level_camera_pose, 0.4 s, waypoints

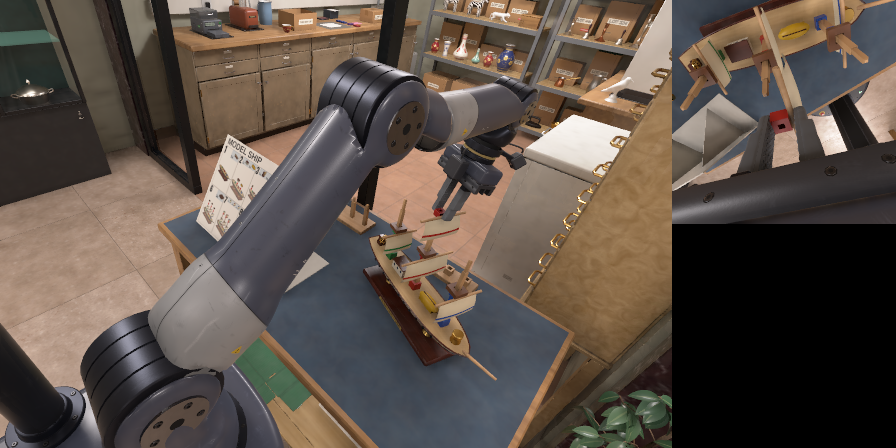R 248 402 576, -26 96 -8, 39 3 -92, 23. Base. Camera 1506, 5 62 78, 100 -8 0
R562601394474596492539503408023 B500500500

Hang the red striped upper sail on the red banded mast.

R562604394475596492539503408001
